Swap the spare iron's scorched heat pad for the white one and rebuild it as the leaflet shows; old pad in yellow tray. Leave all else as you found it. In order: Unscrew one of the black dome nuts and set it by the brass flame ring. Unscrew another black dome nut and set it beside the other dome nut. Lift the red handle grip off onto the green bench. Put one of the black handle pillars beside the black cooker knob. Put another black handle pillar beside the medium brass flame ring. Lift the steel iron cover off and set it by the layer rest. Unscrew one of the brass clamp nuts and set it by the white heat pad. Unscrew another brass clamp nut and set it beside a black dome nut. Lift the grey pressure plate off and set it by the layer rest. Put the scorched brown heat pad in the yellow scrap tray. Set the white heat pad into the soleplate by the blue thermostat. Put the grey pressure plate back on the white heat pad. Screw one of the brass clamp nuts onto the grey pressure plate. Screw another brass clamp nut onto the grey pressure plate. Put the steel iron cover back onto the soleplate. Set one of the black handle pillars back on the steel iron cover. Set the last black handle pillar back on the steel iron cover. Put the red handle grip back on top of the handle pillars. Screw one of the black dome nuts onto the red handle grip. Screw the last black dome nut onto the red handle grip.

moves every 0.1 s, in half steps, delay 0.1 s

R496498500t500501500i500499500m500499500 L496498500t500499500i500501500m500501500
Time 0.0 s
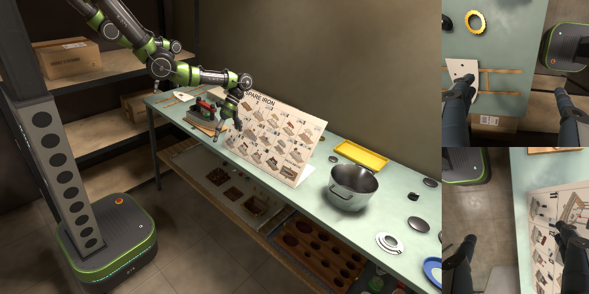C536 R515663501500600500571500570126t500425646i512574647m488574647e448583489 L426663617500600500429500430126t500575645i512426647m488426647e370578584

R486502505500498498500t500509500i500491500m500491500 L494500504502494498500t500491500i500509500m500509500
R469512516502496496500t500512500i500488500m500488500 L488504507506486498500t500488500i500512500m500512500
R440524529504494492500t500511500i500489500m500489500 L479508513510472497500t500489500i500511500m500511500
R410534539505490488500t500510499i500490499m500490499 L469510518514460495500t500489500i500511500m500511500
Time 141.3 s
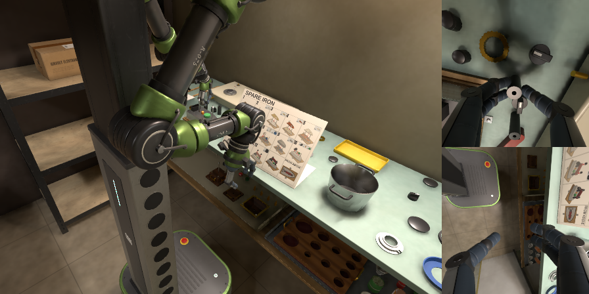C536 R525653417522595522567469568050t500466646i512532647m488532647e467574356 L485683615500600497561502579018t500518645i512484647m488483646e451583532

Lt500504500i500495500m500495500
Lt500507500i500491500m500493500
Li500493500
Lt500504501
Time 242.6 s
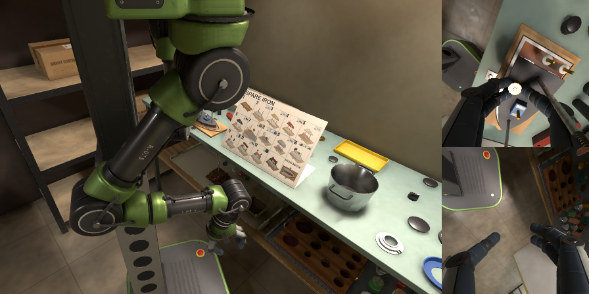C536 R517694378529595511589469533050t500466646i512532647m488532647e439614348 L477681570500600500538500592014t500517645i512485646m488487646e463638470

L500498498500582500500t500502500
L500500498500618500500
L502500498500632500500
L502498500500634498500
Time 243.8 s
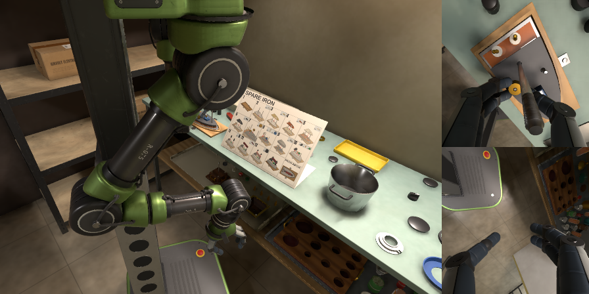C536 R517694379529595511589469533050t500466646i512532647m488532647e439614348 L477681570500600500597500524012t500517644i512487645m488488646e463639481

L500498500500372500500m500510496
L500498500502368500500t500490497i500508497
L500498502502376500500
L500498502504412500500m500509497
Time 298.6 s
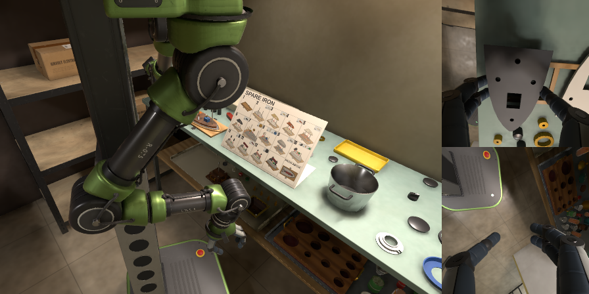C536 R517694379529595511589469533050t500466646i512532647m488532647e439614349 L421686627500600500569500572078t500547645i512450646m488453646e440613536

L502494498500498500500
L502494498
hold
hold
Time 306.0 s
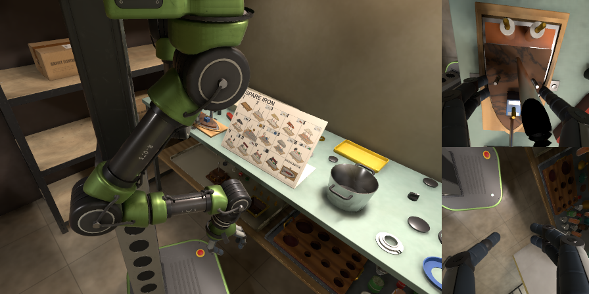C536 R517694378529595511589469533050t500466646i512532647m488532647e439614348 L485686571500600500572500569078t500546645i512450646m488452646e463639474

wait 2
L500488500
L500474500
L500462500
L500458500
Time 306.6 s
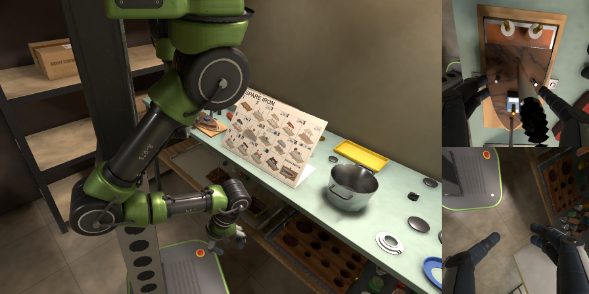C536 R517694379529595511589469533050t500466646i512532647m488532647e439614348 L485682571500600500572500569078t500546645i512450647m488452646e463639474

L500456498
L500456500
L500456500
L500456500
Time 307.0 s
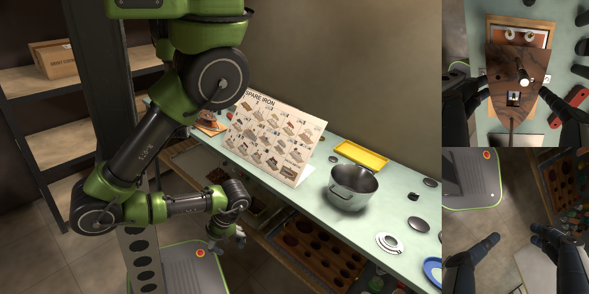C536 R517694379529595511589469533050t500466646i512532647m488532647e439614348 L485675571500600500572499569078t500546645i512450647m488452646e464639475

L500456500
L500456498
L500456498
L500458498
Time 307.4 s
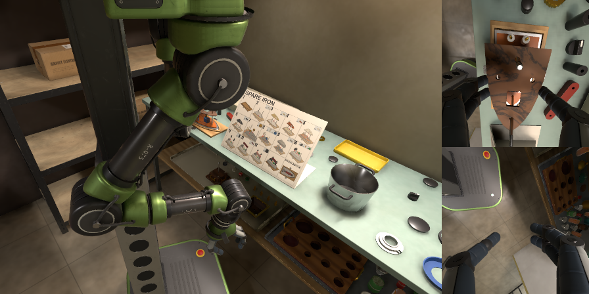C536 R517694379529595511589469533050t500466646i512532647m488532647e439614348 L485667571501600500572499569078t500546645i512450647m488452646e464639477

L500458500
L500456500
L500454500
L500450500
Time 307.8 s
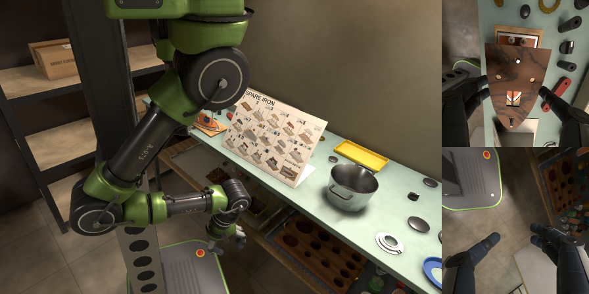C536 R517694379529595511589469533050t500466646i512532647m488532647e439614348 L485660571501600500572499569078t500546645i512450647m488452646e464639480

L500434504
L501418514498498500500
L504414542498492500500
L506422572500488502500
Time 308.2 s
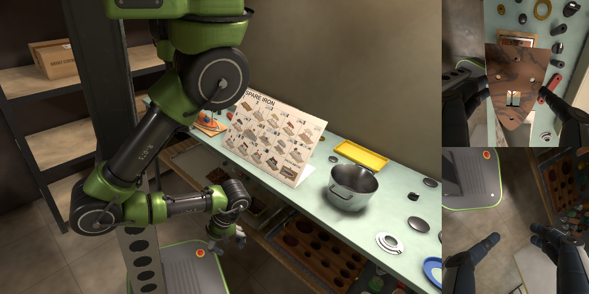C536 R517694378529595511589469533050t500466646i512532647m488532647e439614348 L485647574501600500571500570078t500546645i512450647m488452646e465638489

L507440602500484502500
L510458621500482500500
L509474631500480500500
L511484633502478500500
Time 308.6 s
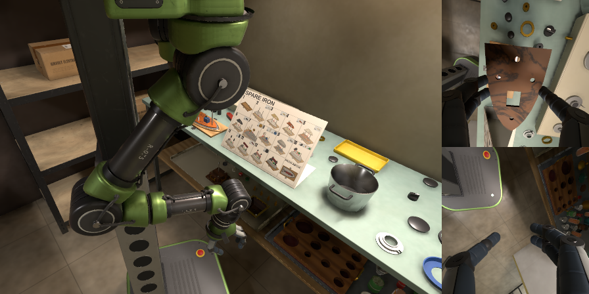C536 R517694379529595511589469533050t500466646i512532647m488532647e439614348 L487639591500600499564500576078t500546645i512450647m488452646e467634505

L509492629502478500500
L510498619502480500500
L507502592502486500500
L505502564502490500500
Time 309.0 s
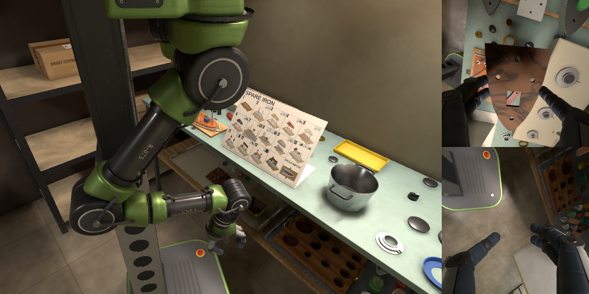C536 R517694379529595511589469533050t500466646i512532647m488532647e439614348 L488638613500600499554501584078t500546645i512450647m488452646e469626523

L502502532
hold
L500498500
L500498498502500500500
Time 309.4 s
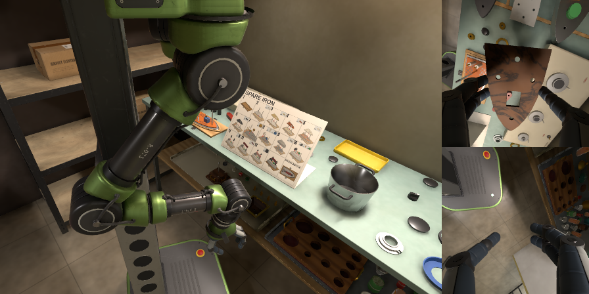C536 R517694379529595511589469533050t500466646i512532647m488532647e439614348 L489639619500600499552500586078t500546645i512450647m488452646e470622529

hold
hold
B501499499
B504494497
B509488494
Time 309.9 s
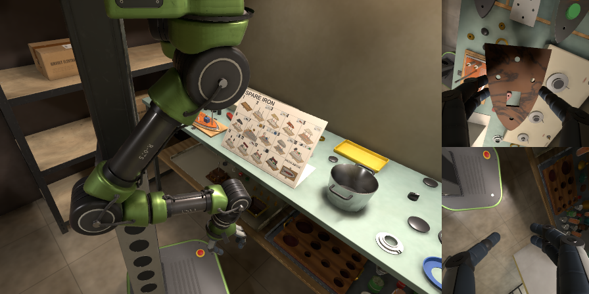C536 R517694378529595510589469533050t500466646i512532647m488532647e439614348 L490639619500600500552500586078t500546645i512450647m488452646e471623528

B514481490
B518475486
L506496494 B522469483
B527464481
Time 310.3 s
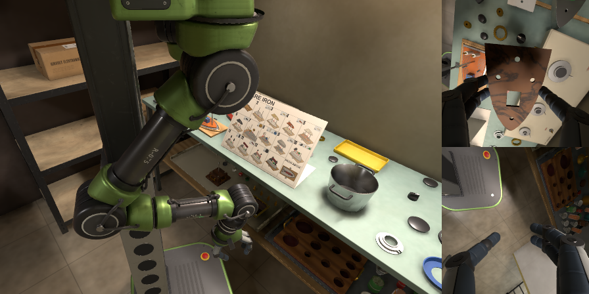C536 R523694372529595510590469531050t500466646i512532647m488532647e444614344 L502639613500600500554500584078t500546645i512450647m488452646e481623522

B530459478
B533455475
B535451473
B538447471
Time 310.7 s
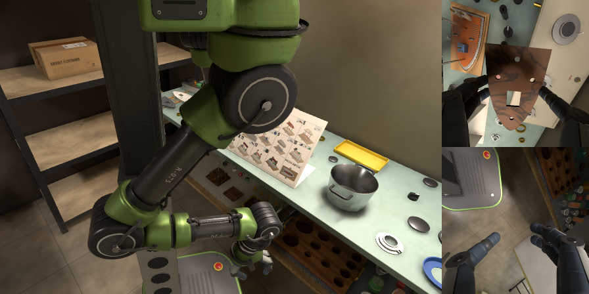C536 R539694353530595507592469524050t500466646i512532647m488532647e460614329 L536639595500600500560500580078t500546645i512450647m488452646e512623504

B539444470
B541442469
B542441468
B542440468
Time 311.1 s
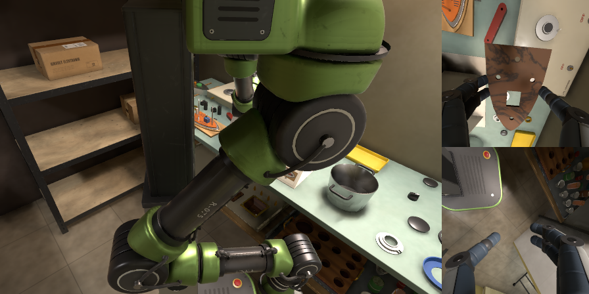C536 R556694328530595505594469516050t500466646i512532647m488532647e476614311 L575639570500600500567500574078t500546645i512450647m488452646e543623481

B541441468
B541442469
B540443469
B539445470
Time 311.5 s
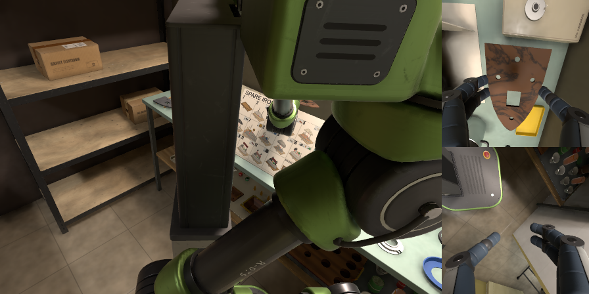C536 R572694301531595502595469507050t500466646i512532647m488532647e490614292 L613639540500600500574500567078t500546645i512450647m488452646e573623454

B537449472
B534453475
B531457477
B527462479
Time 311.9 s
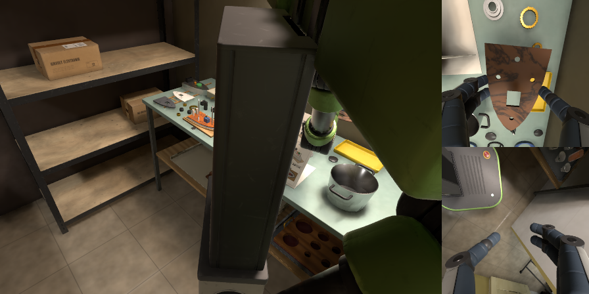C536 R584694276531595500595469499050t500466646i512532647m488532647e500614274 L644639511500600500579500561078t500546645i512450647m488452646e596623431

B524467482
B520473485
B516479488
B511485491
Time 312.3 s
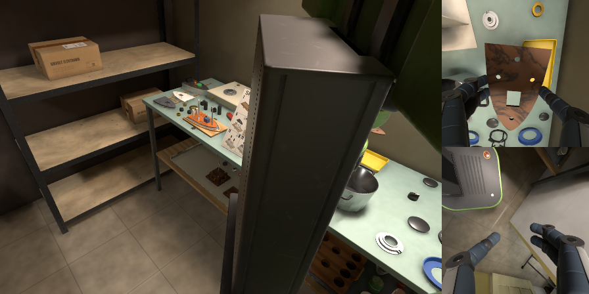C536 R589694262531595498595469495050t500466646i512532647m488532647e505614266 L660638494500600500582500558078t500546645i512450647m488452646e606623418

B506491495
hold
hold
hold
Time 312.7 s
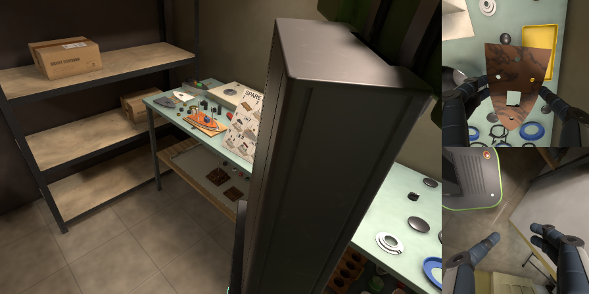C536 R590694257531595498595469493050t500466646i512532647m488532647e506614262 L666638487500600500583500556078t500546645i512450647m488452646e610623413

hold
hold
hold
hold
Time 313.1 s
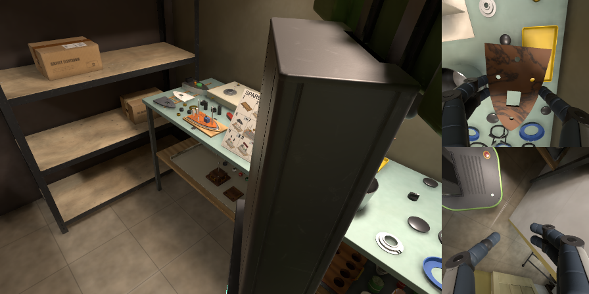C536 R590694257531595497595469493050t500466646i512532647m488532647e507614262 L665639488500600500583500556078t500546645i512450647m488452646e610623413

hold
hold
L502512506500498500500
L507530514
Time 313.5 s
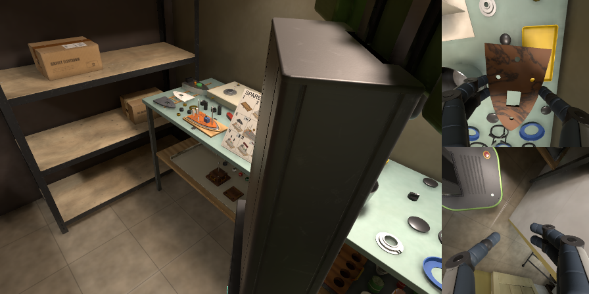C536 R590694257531595497595469493050t500466646i512532647m488532647e507614262 L665639488500600500583500556078t500546645i512450647m488452646e610623413

L513558529500494500500
L518580541502492500500
L521598551502490500500
L523606553502490498500
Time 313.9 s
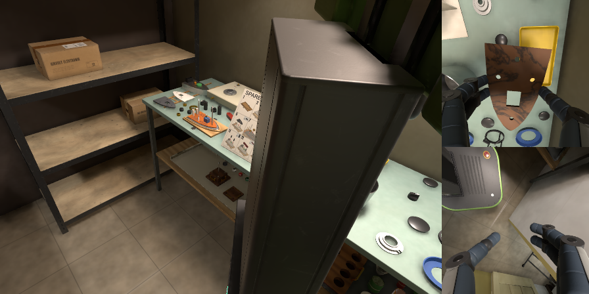C536 R590694257531595497595469493050t500466646i512532647m488532647e507614262 L668647492500600500581500559078t500546645i512450647m488452646e611622413

L523610555502490498500
L523610555502490498500
L523604553502492500500
L521594549502492500500
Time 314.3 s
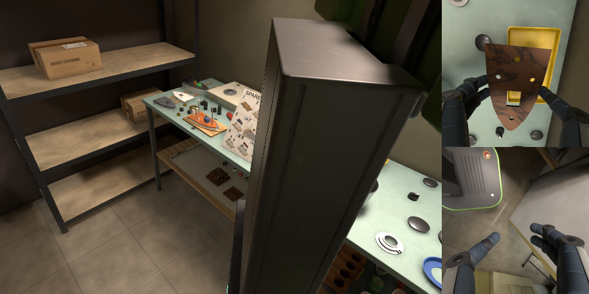C536 R590694257531595497595469493050t500466646i512532647m488532647e507614262 L672669503500600500577500564078t500546645i512450647m488452646e614617420

L516572539502494498500
L511550527502494498500
L505526512
hold
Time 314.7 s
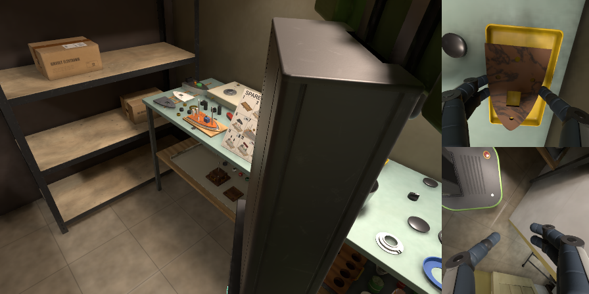C536 R590694257531595497595469493050t500466646i512532647m488532647e507614262 L675681510500600500575500566078t500546645i512450647m488452646e617611425

hold
hold
hold
hold
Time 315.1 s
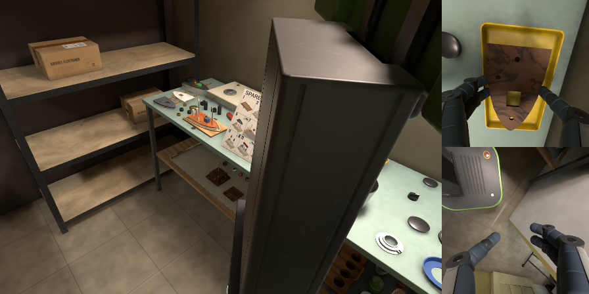C536 R590694257531595497595469493050t500466646i512532647m488532647e507614262 L676682510500600501574499567078t500546645i512450647m488452646e618610426

hold
hold
hold
L498496498
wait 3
L502502504
L504510508500500502500
L504520508
L502526502
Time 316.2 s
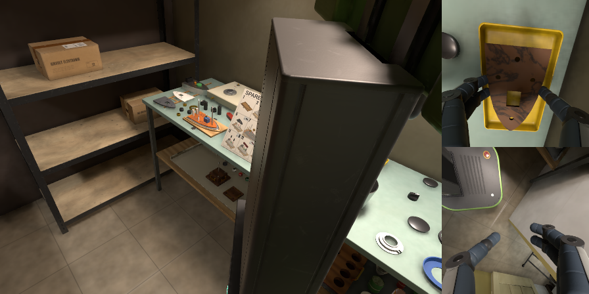C536 R590694257531595497595469493050t500466646i512532647m488532647e507614262 L676683511500600501574500567078t500546645i512450647m488452646e619608427

L500526498
L498522498t500482498i500515499m500515499
L498512498t500494500i500505500m500505500
Lt500501500i500499500m500499500
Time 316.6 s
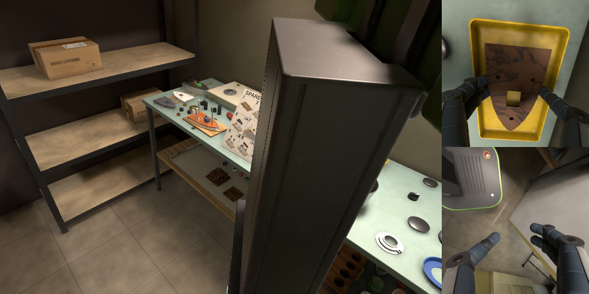C536 R590694257531595497595469493050t500466646i512532647m488532647e507614262 L676688512499600500574500567079t500547645i512450646m488452646e621604430

Lt500502500i500498500m500498500
Lt500503500i500497500m500497500
hold
L498498498
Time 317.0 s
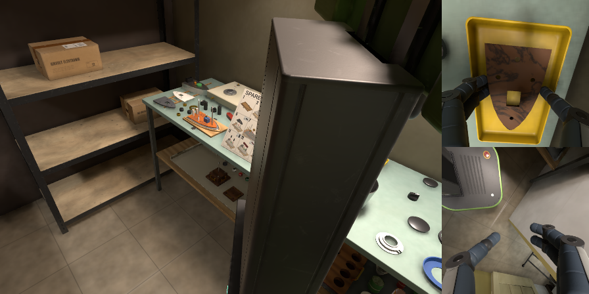C536 R590694257531595497595469493050t500466646i512532647m488532647e507614262 L676689512499600500574500567084t500549645i512447646m488450646e621604430

Li500498500
hold
Lt500502500i500497500
L500496498
L500480498
L498460498i500497500
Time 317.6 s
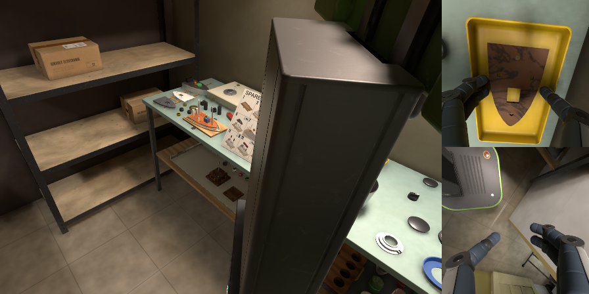C536 R590694257531595497595469493050t500466646i512532647m488532647e507614262 L676688512499600500574500567085t500550645i512446647m488449646e621604430

L496432498500504500500t500502500
L488414497500510500500t500502500i500502500
L470412492500528500500t500501500i500504500
L450422489500550500500t500505500i500499500m500496500
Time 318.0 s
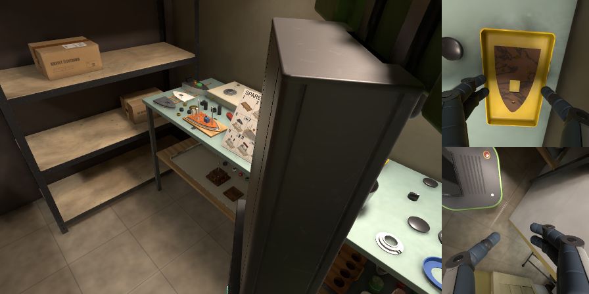C536 R590694257531595497595469493050t500466646i512532647m488532647e507614262 L676677512500600501577500564088t500552645i512445647m488449646e618608427

L435438489500566500500t500505500i500498500m500495500
L429454488498574500500
L427468486498578500500
L427476486498578500500
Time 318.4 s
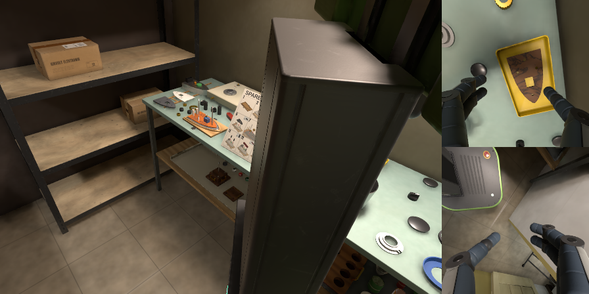C536 R590694257531595497595469493050t500466646i512532647m488532647e507614262 L663667509499600501597500525095t500557645i512445647m488444646e610613426

L429484486498574500500
L435492489498568500500
L446502491498556500500
L460510492498542500500
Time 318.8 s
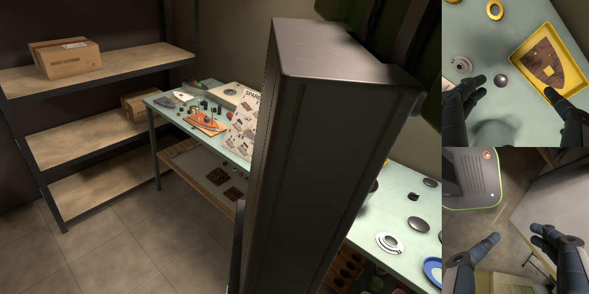C536 R590694257531595497595469493050t500466646i512532647m488532647e507614262 L653665508500600501599500487095t500557645i512445647m488444646e606613428

L476510493498524500500
L490506495
hold
L500498498500500500500
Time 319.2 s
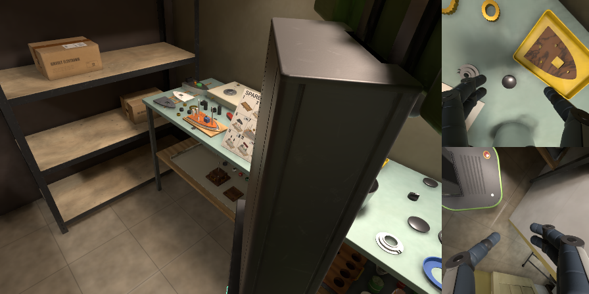C536 R590694257531595497595469493050t500466646i512532647m488532647e507614262 L649667507500600500596500473095t500557645i512445647m488444646e604612430

hold
hold
R500492498e500492498 L498492498e500492500
R500480498e500478498 L498478498e500478500
R500462498e500462498 L500460498e500460500
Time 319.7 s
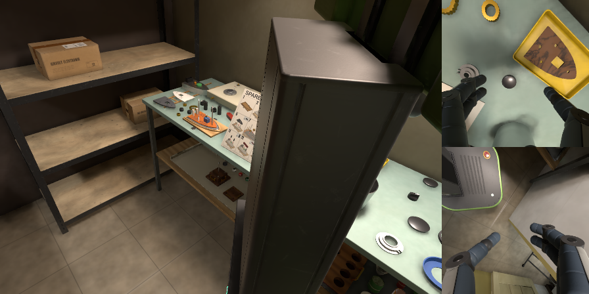C536 R590692257531595497595469493050t500466646i512532647m488532647e507613262 L649665507500600500596500473095t500557645i512445647m488444646e604611430

R498448498e498450498 L500444498e500450502
R498438498e498446498 L500436498e500446502
R498438498e498446498 L498436498e500446502
R500444498e500448498 L498442498e500446502
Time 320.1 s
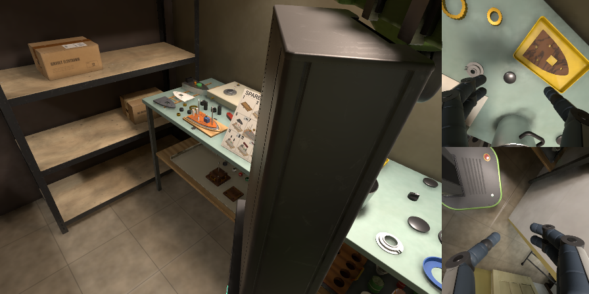C536 R590682257531595497595469493050t500466646i512532647m488532647e506604262 L649655507500600500596500473095t500557645i512445647m488444646e604602430

R500446498e500448498 L500444498e500446502
R500450498e500448498 L500448498e500448502
R498450498e500448498 L500446498e500448502
R498450498e500448498 L498446498e500448500
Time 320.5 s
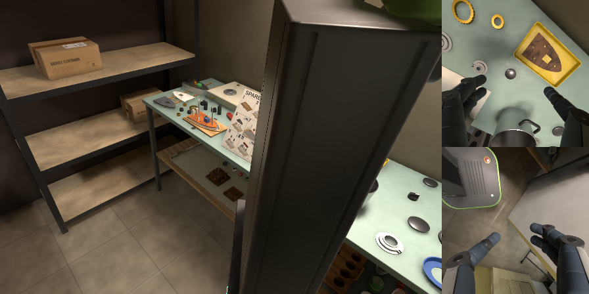C536 R590673257531595497595469493050t500466646i512532647m488532647e506595262 L649646507500600500596500473095t500557645i512445647m488444646e604593430

R498448498e500448498 L498446498e500448500
R500452498e500450498 L498452498e500448500
R500464498e502452498 L500462498e500450500
R500480498e502470498 L500478498e500466500
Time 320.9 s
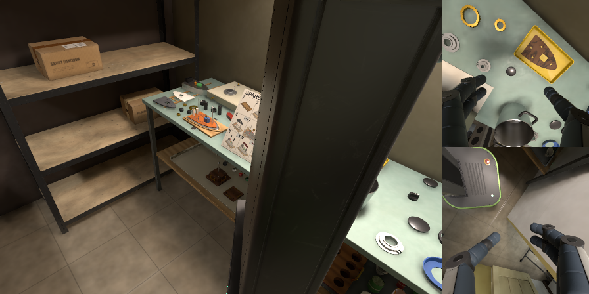C536 R590666257531595498595469493050t500466646i512532647m488532647e506588262 L649639507500600500596500473095t500557645i512445647m488444646e604586430

hold
hold
hold
hold
hold
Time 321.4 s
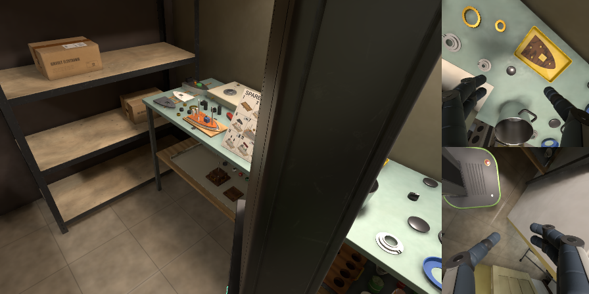C536 R590664257531595498595469493050t500466646i512532647m488532647e507584262 L649637507500600500596500473095t500557645i512445647m488444646e604582430

B499501500
B497503500
B493506500
B488509500
B484513500
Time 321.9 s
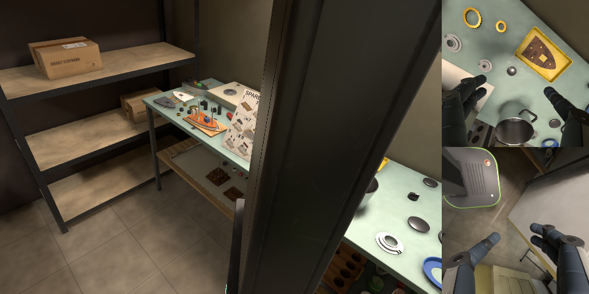C536 R589664259530595498595469493050t500466646i512532647m488532647e504584265 L648637508500600500596500473095t500557645i512445647m488444646e601582433

B480516500
B477520500
B473523500
B469526501
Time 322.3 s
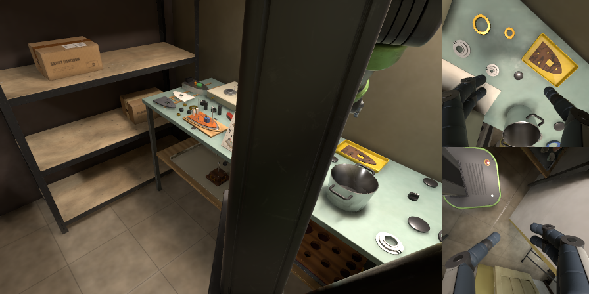C536 R582664266531595498595469493050t500466646i512532647m488532647e498584271 L641637516500600500596500473095t500557645i512445647m488444646e595582439

B465528501
B462531500
B460534500
B457536501
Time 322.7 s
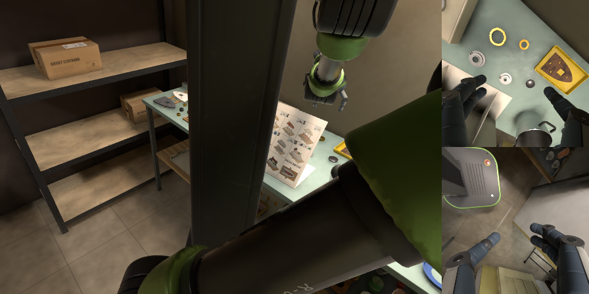C536 R567664281531595498595469493050t500466646i512532647m488532647e481584289 L626637531500600500596500473095t500557645i512445647m488444646e578582457

B454538501
B451540500
B449542500
B447544500
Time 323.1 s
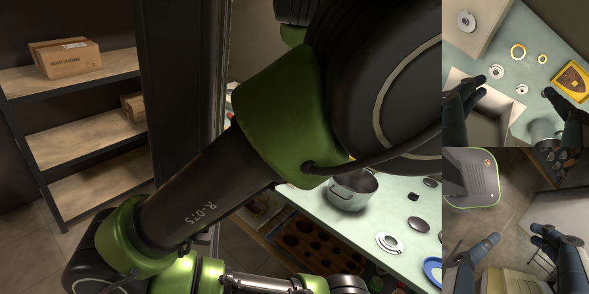C536 R549664300531595498595469493050t500466646i512532647m488532647e463584308 L607637550500600500596500473095t500557645i512445647m488444646e560582476

B445546501
B444547501
B443547501
B442548500
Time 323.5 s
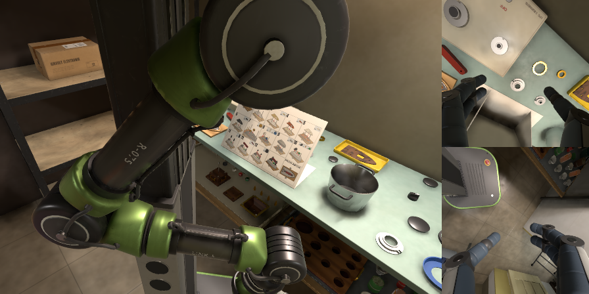C536 R528664322531595498595469493050t500466646i512532647m488532647e442584330 L585637573500600500596500473095t500557645i512445647m488444646e538582498

B441548500
B441549500
B442549501
B442548501
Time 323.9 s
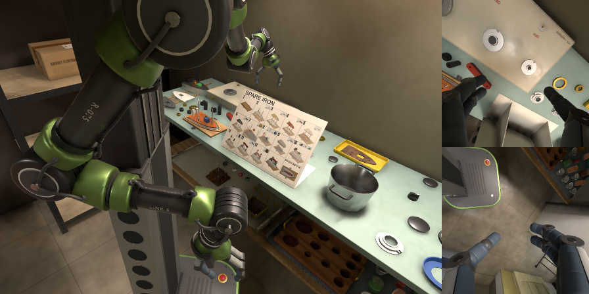C536 R505664346531595498595469493050t500466646i512532647m488532647e419584353 L563637596500600500596500473095t500557645i512445647m488444646e515582522

R500500498 B442547501
B443547500
B444547500
B446545501
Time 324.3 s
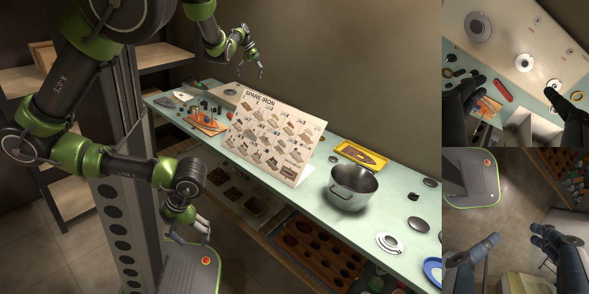C536 R483664368531595498595469494050t500466646i512532647m488532647e397584376 L540637619500600500596500474095t500557645i512445647m488444646e493582544

B448543501
B450542501
B452540500
B454538500
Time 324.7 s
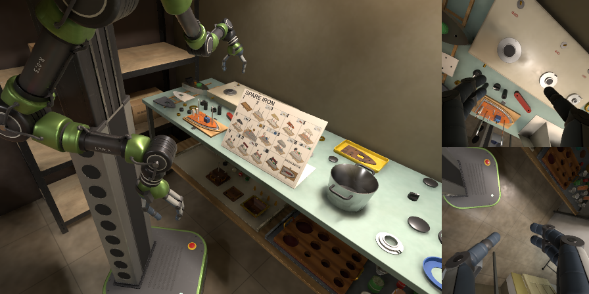C536 R466664387531595498595469494050t500466646i512532647m488532647e382584391 L522637637500600500597500474095t500557645i512445647m488444646e478582560

B457535500
B460533501
B463530501
B466528500
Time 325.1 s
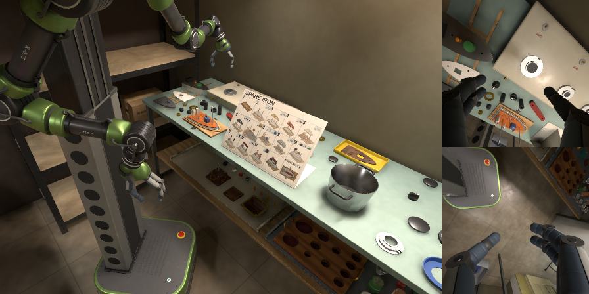C536 R447664406531595498595469494050t500466646i512532647m488532647e362584412 L503637656500600500597500474095t500557645i512445647m488444646e457582580

B470525500
B474522500
B478519500
B482515500
